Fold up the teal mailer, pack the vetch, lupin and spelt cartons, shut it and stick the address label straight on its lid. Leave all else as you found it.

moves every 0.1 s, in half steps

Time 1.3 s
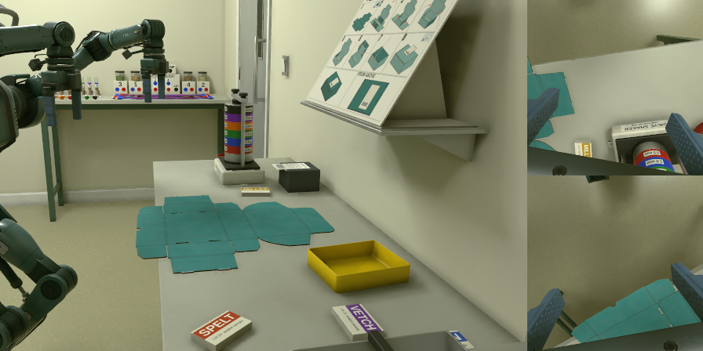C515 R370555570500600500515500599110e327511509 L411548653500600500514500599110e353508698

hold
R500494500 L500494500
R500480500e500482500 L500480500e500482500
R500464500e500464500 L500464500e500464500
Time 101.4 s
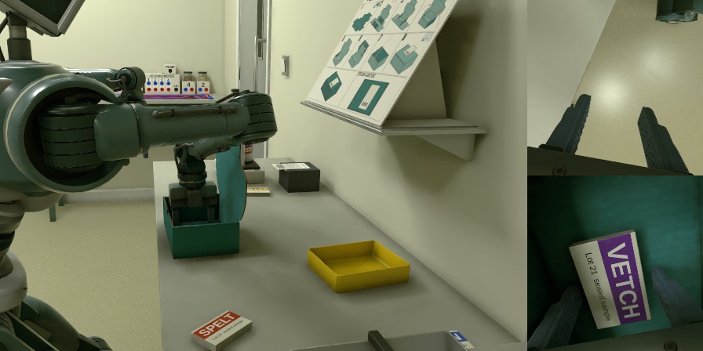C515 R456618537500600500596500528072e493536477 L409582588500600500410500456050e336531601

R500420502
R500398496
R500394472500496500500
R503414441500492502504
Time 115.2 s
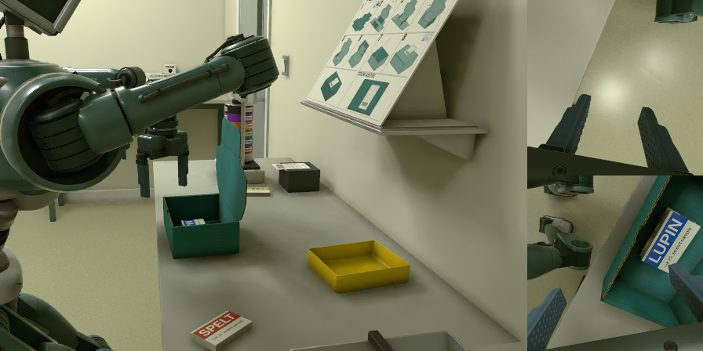C515 R442585520500600499557501582106e491512465 L409582589500600500409500458050e336531604

B491525475
B489529470
B489532466
B488535464
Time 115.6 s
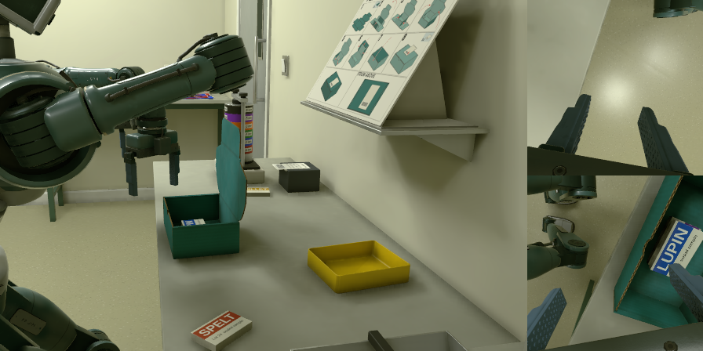C515 R435585522500600500564500577106e479512464 L409582594500600500406500466050e337531614

B488537462
B487538461
B487537461
B487536462
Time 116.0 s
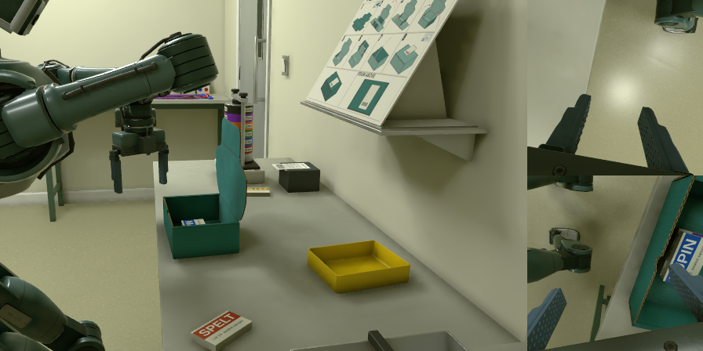C515 R427585526500600499572501569106e464512463 L409582600500600500403500476050e339531628

B488535464
B489532468
B491527472
B492523476
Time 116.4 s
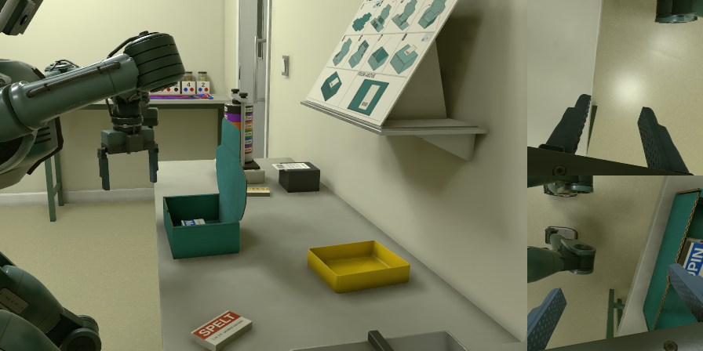C515 R420585530500600499578501562106e451512463 L409582605500600500401500486050e343531640

B494518481
B495513486
B497506493
hold
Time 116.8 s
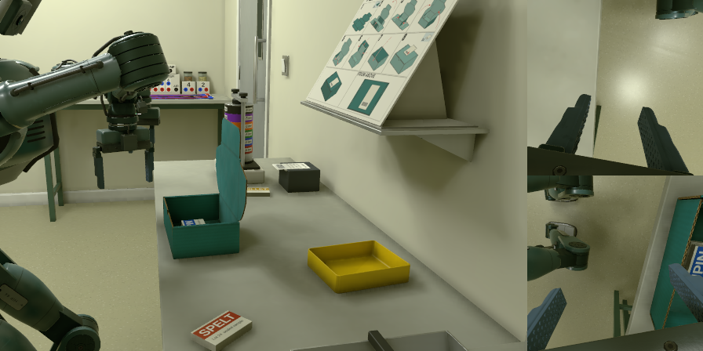C515 R417585531500600499581501559106e445512464 L410582608500600500400500490050e345531645

hold
hold
hold
hold
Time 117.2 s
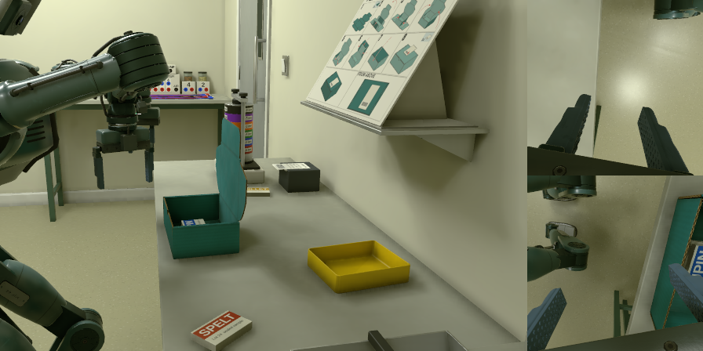C515 R417585531500600499581501559106e445512464 L410582607500600500400500490050e345531645

R512502484500506500500
R526504465500514500497
R547506438500526500500
R562510414500534500497
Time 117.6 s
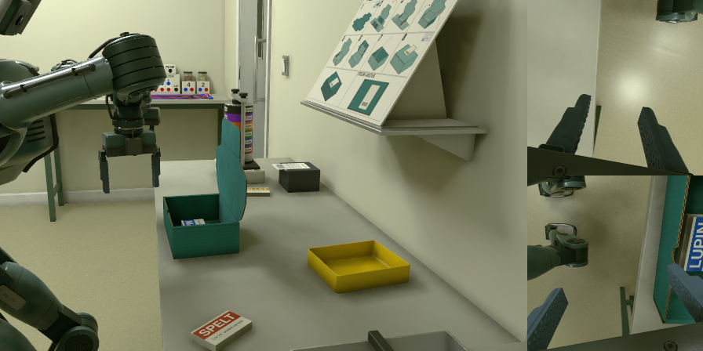C515 R424586522500600500588500547100e446513455 L410582607500600500400500490050e345531645

R572512400500538500500
R574512398500540500497e477514382
R572510400500540500500e468512391
R574510400498540498497
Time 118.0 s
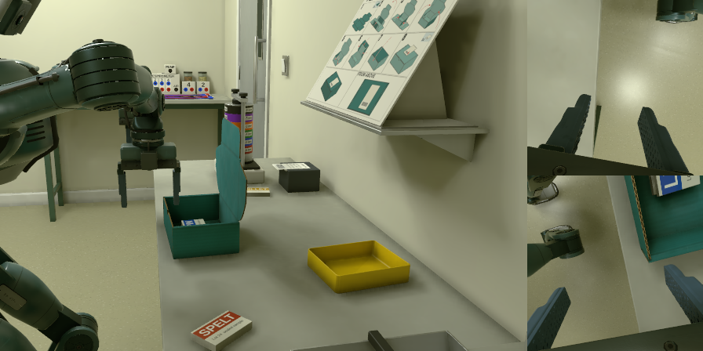C515 R440588501500600500598500520094e442516430 L410582607500600500400500490050e345531645

R574510400498540498500
R574510400500540500497
R574512398500542500500
R574512398498542500500e456518435
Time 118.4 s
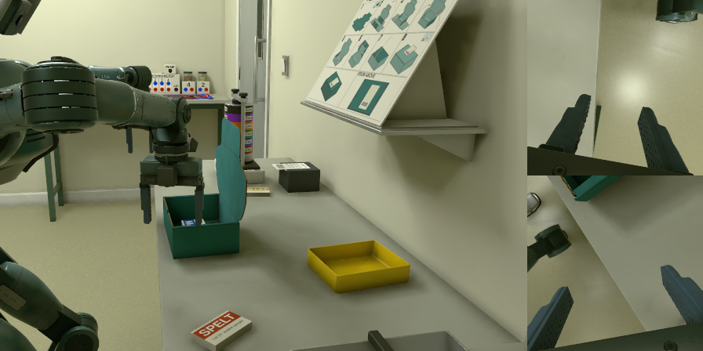C515 R456591480499600500600501490091e433522411 L410582607500600500400500490050e345531645

R574512400498540500500
R574510400500540498495
R574512398500540498500
R574512398498540500497
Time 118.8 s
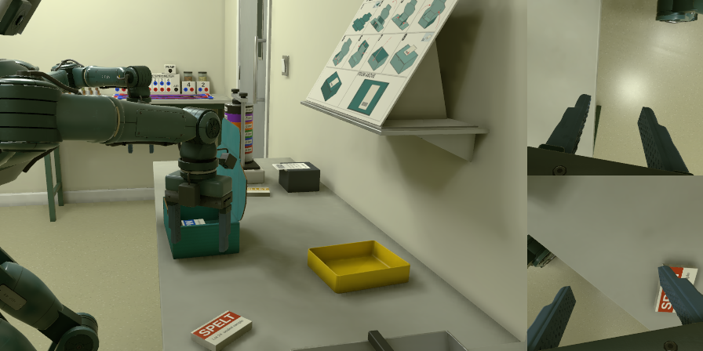C515 R472593459500600501592500462083e425526402 L410582607500600500400500490050e345531645

R570510402498540500500
R569510407498538500500e493506493
R554508429500528498500e498500498
R536504453500518498500
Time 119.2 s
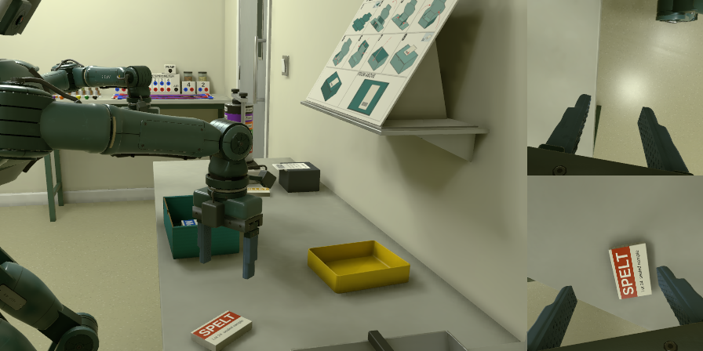C515 R485595442500600500581501441083e423528400 L410582607500600500400500490050e345531645

R517500478500510498500
hold
hold
R500500502
hold
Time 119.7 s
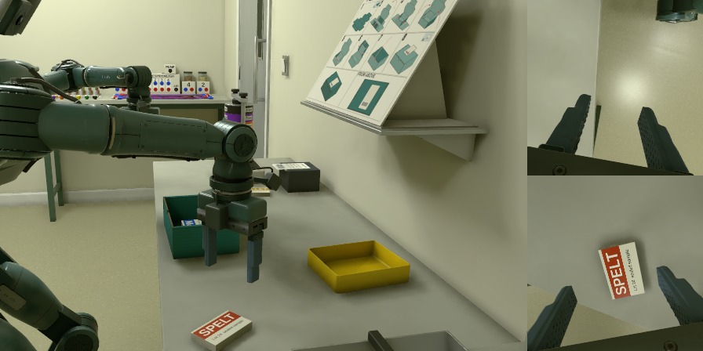C515 R486595440500600500579500438083e423528400 L410582607500600500400500490050e345531645

hold
R497514492
R492532483
R484560470
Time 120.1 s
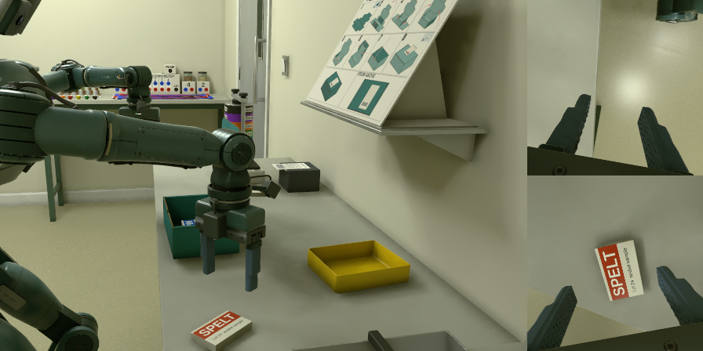C515 R485599438500600500579500439083e422529399 L410582607500600500400500490050e345531645

R479580462500498500497
R484588470
R492582485498500500497
R498558496
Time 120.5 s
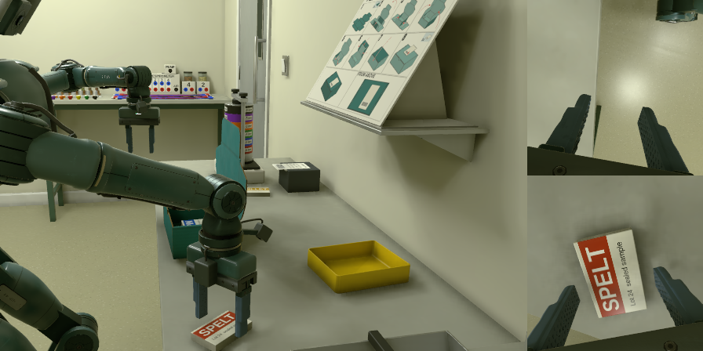C515 R482617433500600499579500439077e421534397 L410582607500600500400500490050e345531645

R500530500500500500497
R500510500
hold
hold
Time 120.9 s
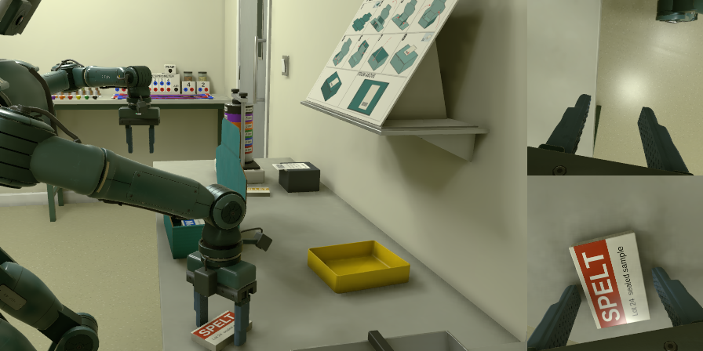C515 R482619433500600500579500439074e422535398 L410582607500600500400500490050e345531645

R500500500500500500497
hold
R500500500500500500497
hold
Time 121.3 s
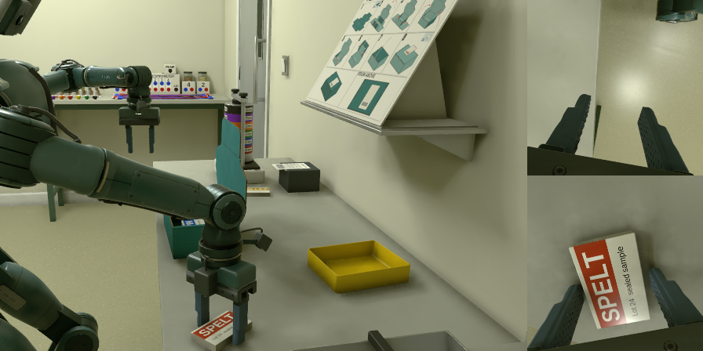C515 R482619433500600500579500439068e422535398 L410582607500600500400500490050e345531645

R500500500500500500497
hold
R500500500500500500497
hold
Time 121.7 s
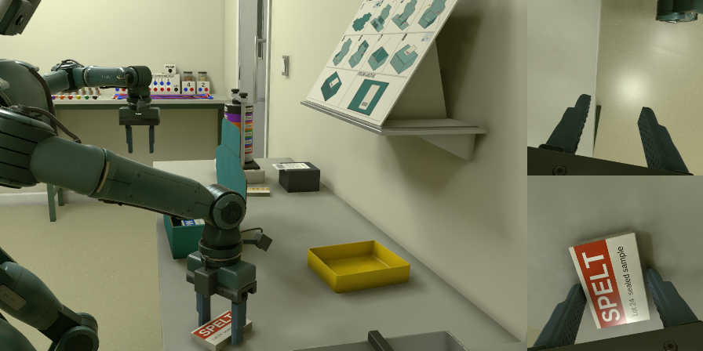C515 R482619433500600500579500439062e422535398 L410582607500600500400500490050e345531645

R500500500500500500497
hold
R500500500500500500497
hold
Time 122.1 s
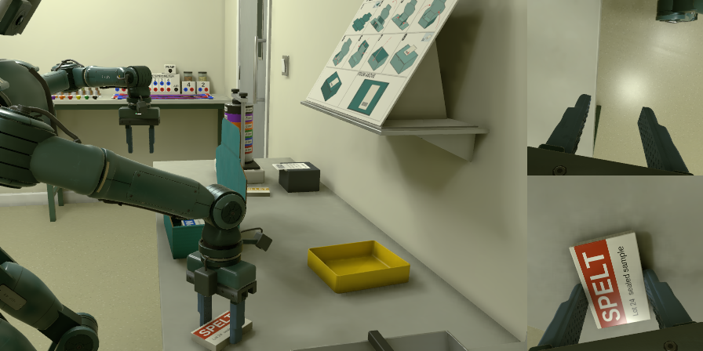C515 R482619433500600500579500439055e422535398 L410582607500600500400500490050e345531645

R500500500500500500497
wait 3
R500480500
R500454500e489480493
R500416500
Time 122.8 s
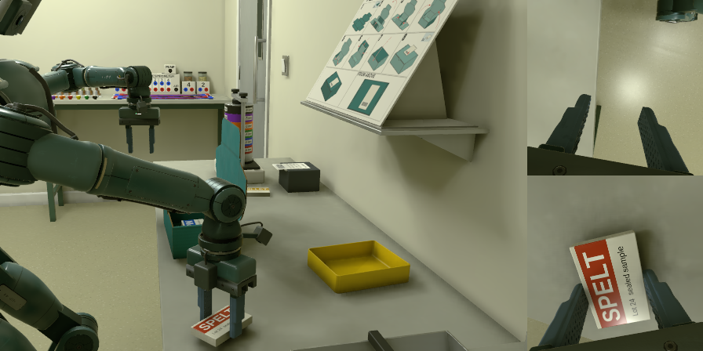C515 R482615433500600500579500439055e421534397 L410582607500600500400500490050e345531645

R499392506500498500500
R490396530500490500500
R479418557500480500500
R467452591500470502500
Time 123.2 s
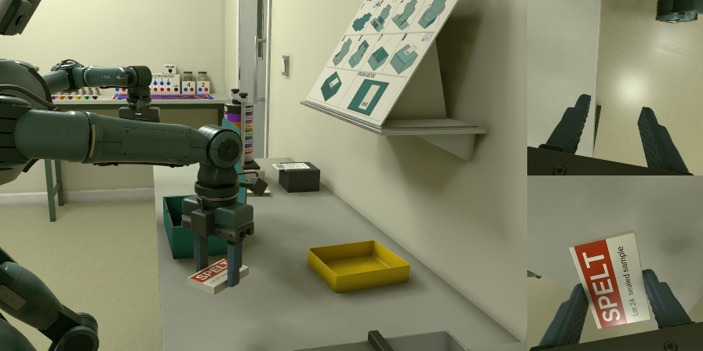C515 R480594438501600500583499445055e418529396 L410582607500600500400500490050e345531645

R460486612500464502500
R457502622500462500500e541476539
R457504624500462500500
R461500624500464500500
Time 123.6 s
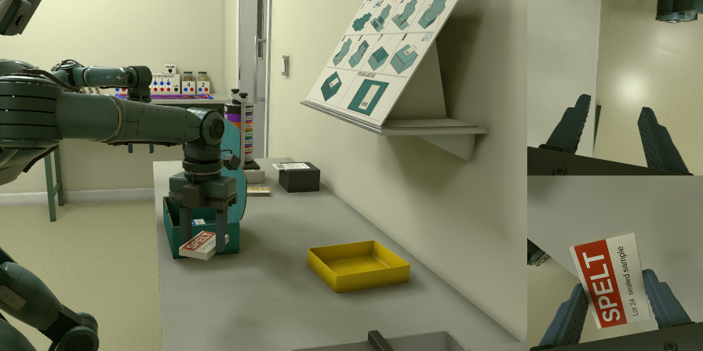C515 R471593463500600499595499469055e426525403 L410582607500600500400500490050e345531645

R463502624500466502500
R466500627502468500500
R469500625502470500500e553482588
R474500626500470500500e551480598
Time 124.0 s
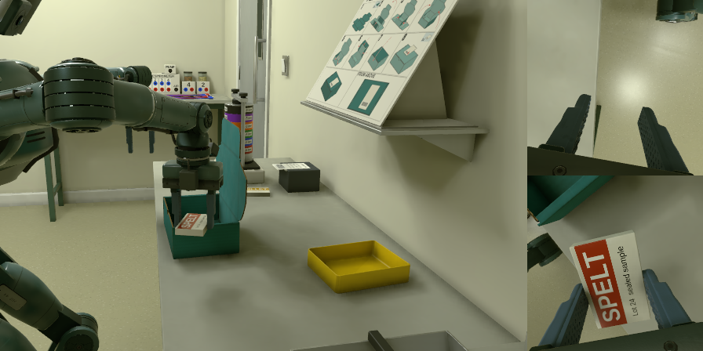C515 R463593489500600500600500492055e438521420 L410582607500600500400500490050e345531645

R476498628500470500500
R480498630502472500500
R482500627502474500500
R484502627500474500500
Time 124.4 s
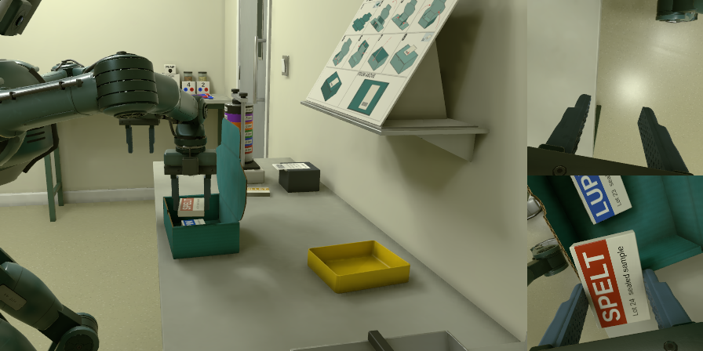C515 R458593516500600499599500513055e447520444 L410582607500600500400500490050e345531645

R487504621500474500500e512504615
R490504594502480500500
R494502561502488500500
R500500528
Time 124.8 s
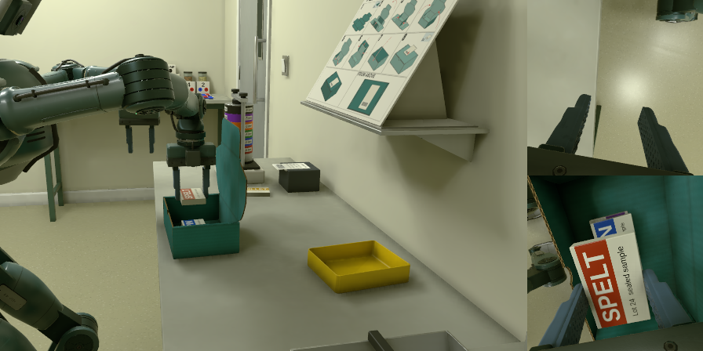C515 R455594536500600499596500527055e448521463 L410582607500600500400500490050e345531645

R501500510500498500500
hold
hold
R500500498502500500500
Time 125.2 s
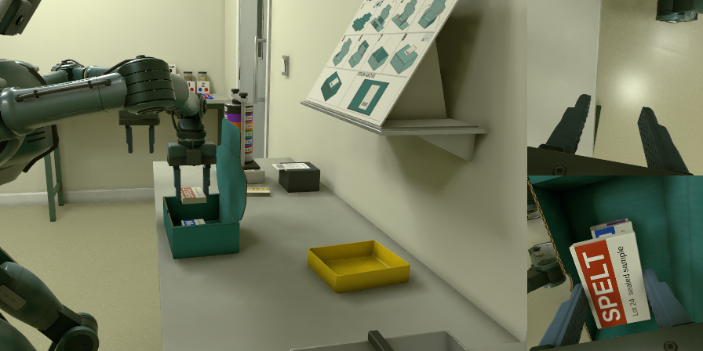C515 R455594537500600499596500528055e448522464 L410582607500600500400500490050e345531645

hold
R502504500
R502516500
R500536500
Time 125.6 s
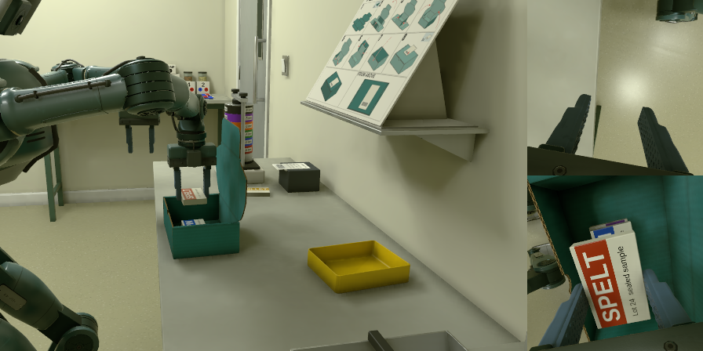C515 R456595537500600500596500528055e448522464 L410582607500600500400500490050e345531645

R500560500
R500570500
R500566500
R500546500
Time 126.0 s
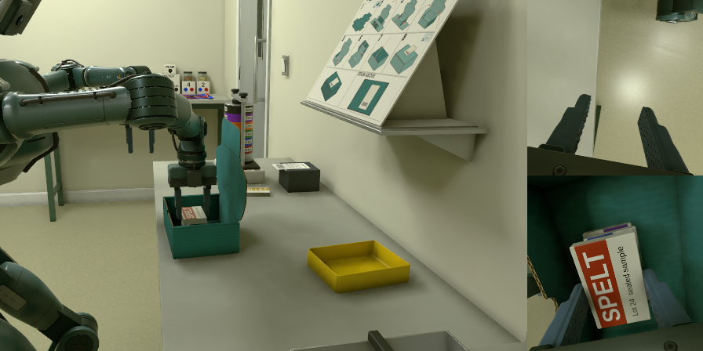C515 R456608537500600500596500528055e449529466 L410582607500600500400500490050e345531645

R500526498
R502512500500500500517
hold
hold
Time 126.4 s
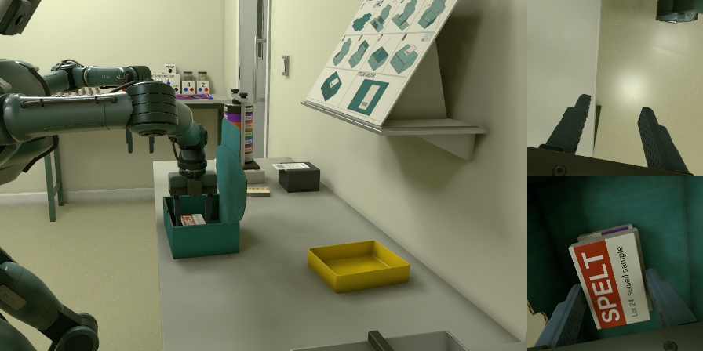C515 R456612537500600500596500528065e449532466 L410582607500600500400500490050e345531645

hold
hold
hold
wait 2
R500478500 L510498497496500499500
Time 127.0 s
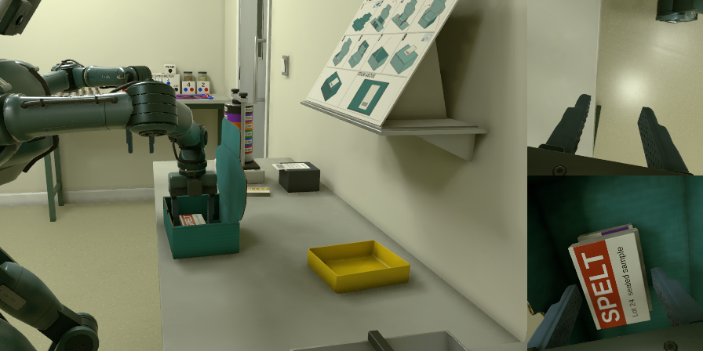C515 R456612537500600500596500528072e449532466 L410582607500600500400500490050e345531645

R500452498 L523498493492498497500
R499416492 L547494488483496496500
R499398476502500500500 L566492484475494495503
R500412437508500501500e491450414 L582490480467494494500
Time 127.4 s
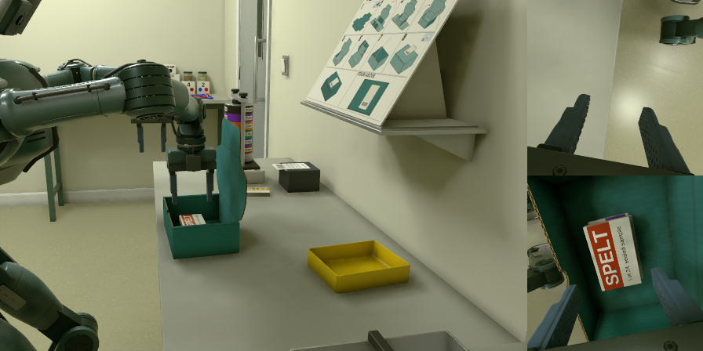C515 R456594534500600501596499528072e449523461 L421580605503599485401501487053e350531645

R499444399513502504496e486470373 L588490477465492492503
R505462380515502508500e475490352 L592488474465492492500
R513464379517502508494 L592490474465492492500
R527462382521506509500 L594490476463492493500
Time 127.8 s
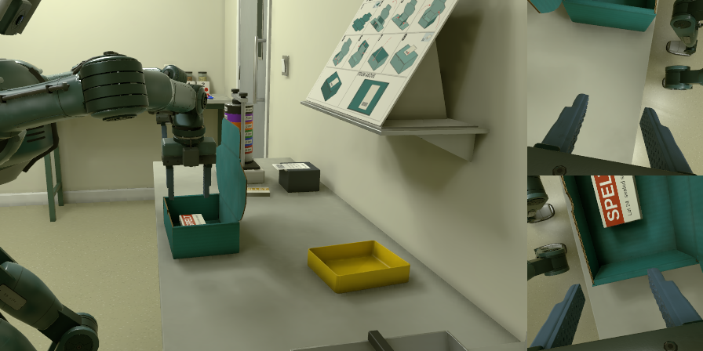C515 R458585509496599514596500527065e444520433 L440578600509591461402502481054e361531643

R543460390526508511496 L592490476465492492503
R564456403532510514500 L592490476465492492500
R581454423540510517493 L592490476463494495500
R594452460553506522500 L592490476463494495500
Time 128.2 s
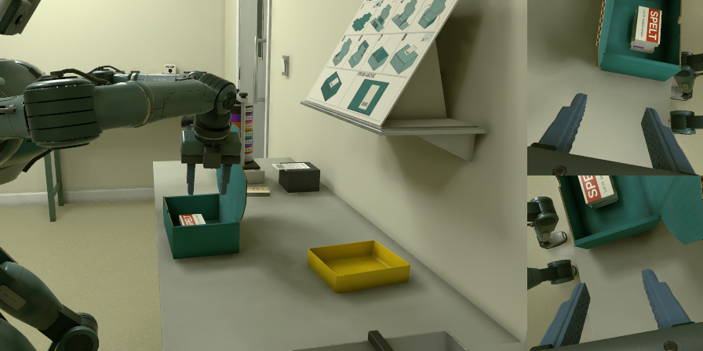C515 R472575491487591539598505520054e433526411 L459576595515577439403500476057e374535638

R598448498565502522496 L592490476463494495500
R579444553560496513500 L586490479467494496500e567520457
R552442592547492504500e542506561 L576492482471494498503
R526452592530492500500e535498556 L555494487477496497500
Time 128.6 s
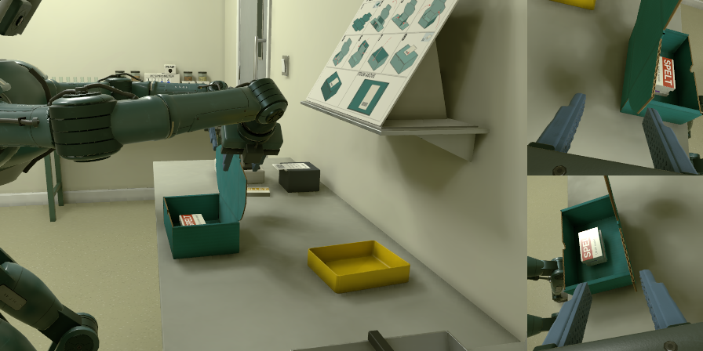C515 R487564503477568570596505526050e438531417 L476574590520561423404497473060e389540629

R514468565516494498500 L533498492486496498500
R506486532508498499500 L516496496494498499500
R501494512
hold
hold
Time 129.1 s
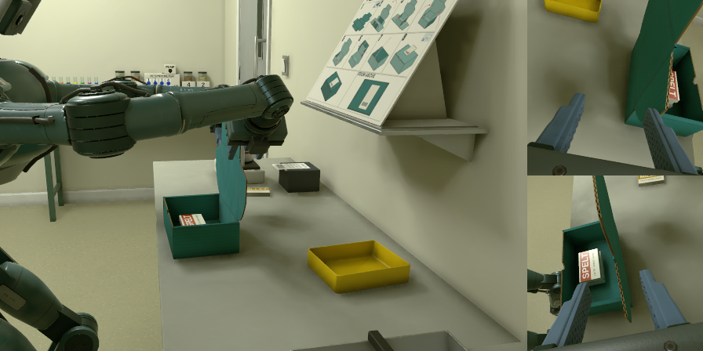C515 R488561509476564573596504528050e442531423 L479573590521557421404496472060e393542626

hold
hold
R497510508 L501504496
R495524521498500500497 L502510488
R489544542 L505522473
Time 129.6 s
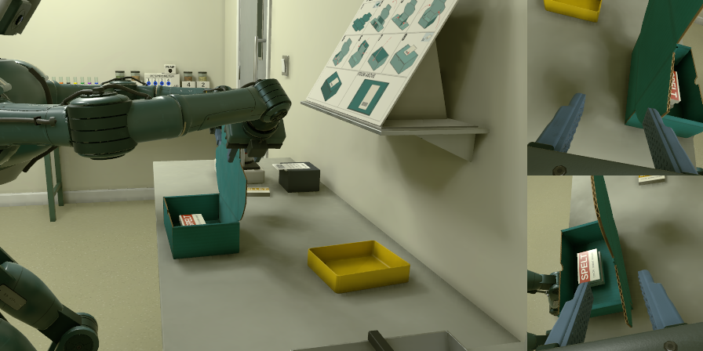C515 R487564512476564573596504528047e442532423 L479575588521557421404496472060e393542626

R487556556498500502494 L506528465
R481560561 L506528467500500502500
R483552555 L505522475
R489534538 L504514483
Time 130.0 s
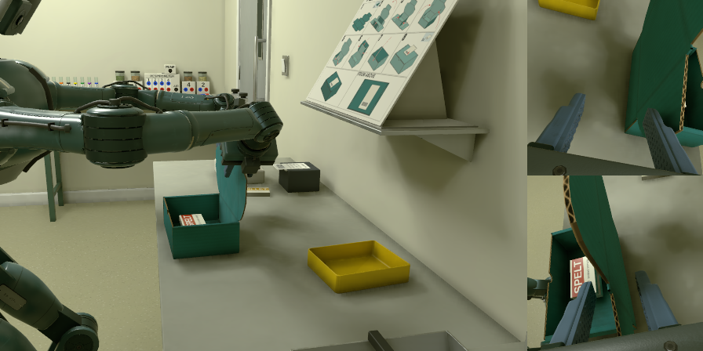C515 R484575524475565572596505528041e445537429 L481580582520558421404496472060e394544624

R494516519
R499504506 L500504498
hold
L500500500
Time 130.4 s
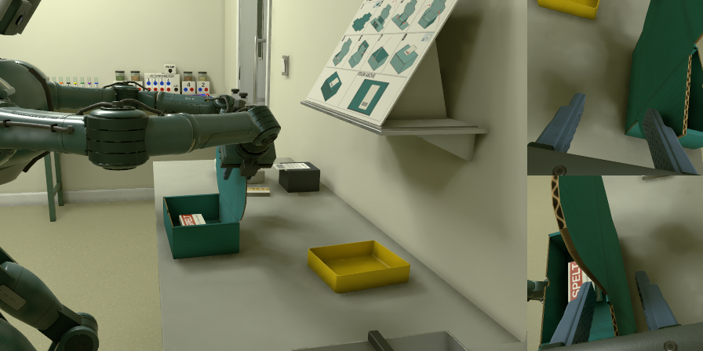C515 R483576525476565572596505528041e445538430 L481581581520558421404496472060e395545624

R500500500500500500485
hold
hold
hold
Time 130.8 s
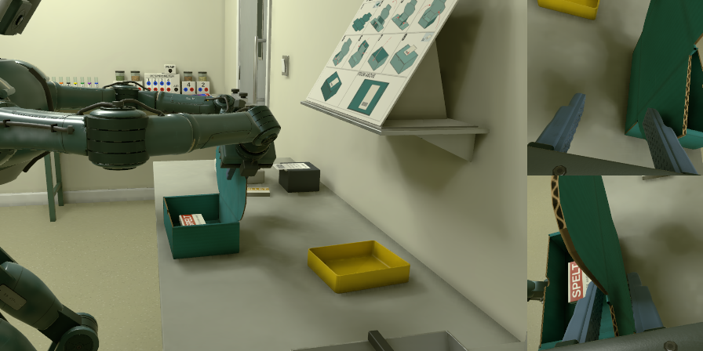C515 R483576525476565572596505528026e445538430 L481581581520558421404496472060e395545624

R500500500500500500487
hold
hold
hold
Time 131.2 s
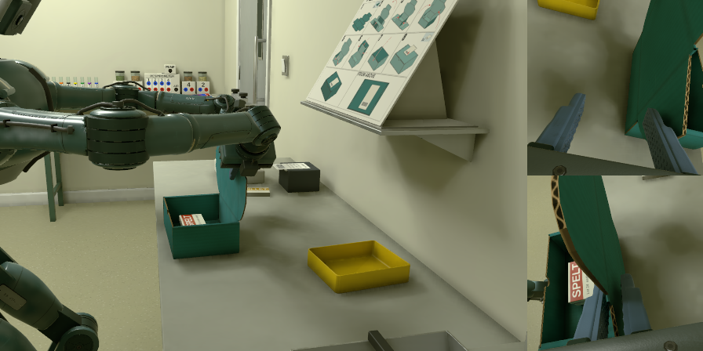C515 R483576525476565572596505528013e445538430 L481580581520558421404496472060e395545624

R500500500500500500486
hold
hold
hold
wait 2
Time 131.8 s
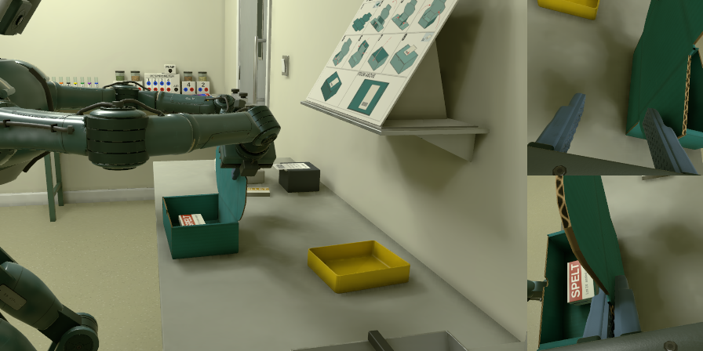C515 R483576525476565572596505528002e445538430 L481580581520558421404496472060e395545624

R496500499501500496500 L477498497501500496500
R492500497503500492500 L457496493503500492500
R492500497503500492500 L452496490501500492500
L464498484
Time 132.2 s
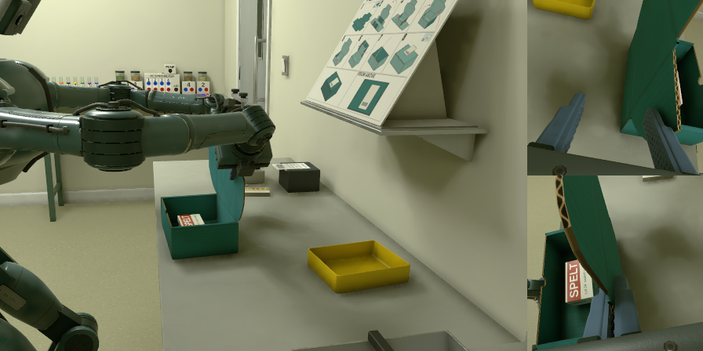C515 R481576525478565573596500529002e444538428 L474580580523558422404500472060e387545630

L473500479
L476500473
L482500466
L487500463
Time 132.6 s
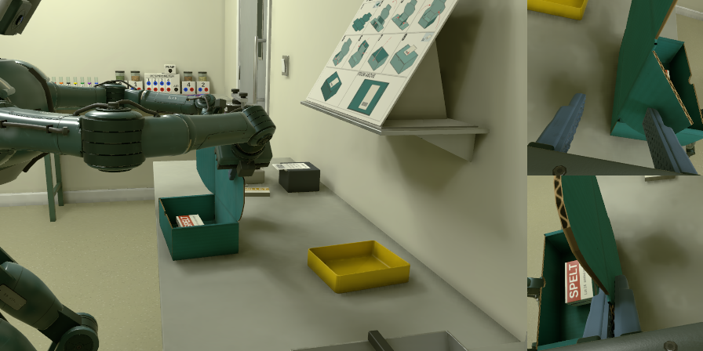C515 R482576524477565573595500530002e444538428 L470580575523558422404501472060e383545633

L493500463
L499500462
L501500462
L503500459500500500490e517494490
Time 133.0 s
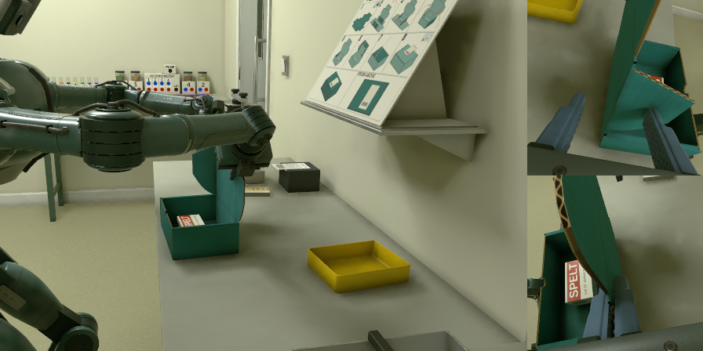C515 R482576524478565573596500529002e444538428 L469580568523558422404500472060e384545632

L508498453e519492488
L514498450498500500473e524496483
L515500460
L515500478
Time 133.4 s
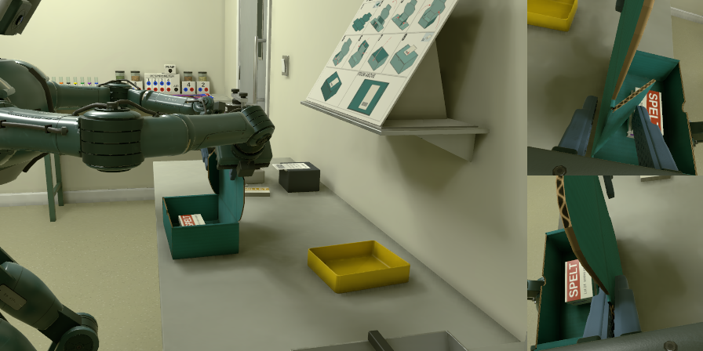C515 R482576524479565573596500528002e444538427 L471580559522557421404500473033e388544629

L511500491
hold
hold
L500500500500500500470
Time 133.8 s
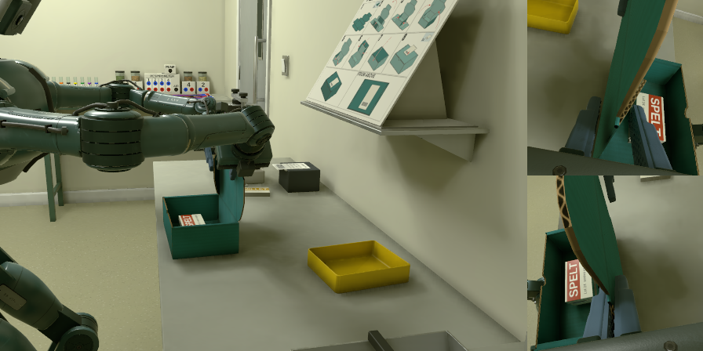C515 R482576525479565573596500528002e444538427 L472580558522557421404500473030e390544628

hold
hold
hold
hold
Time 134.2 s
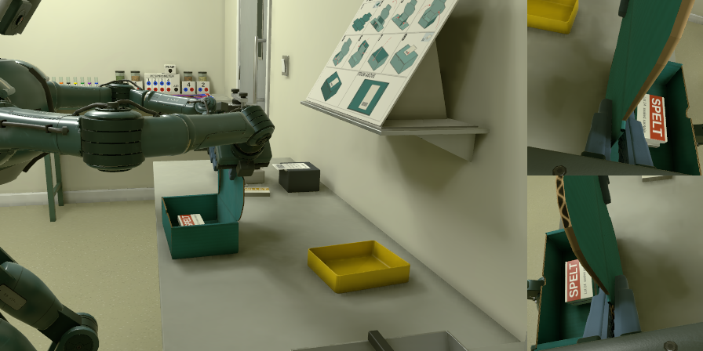C515 R482576525478565573596500528002e444538428 L472580558522557421404500473008e390544628

hold
L500500500500498500500
hold
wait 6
R504500500
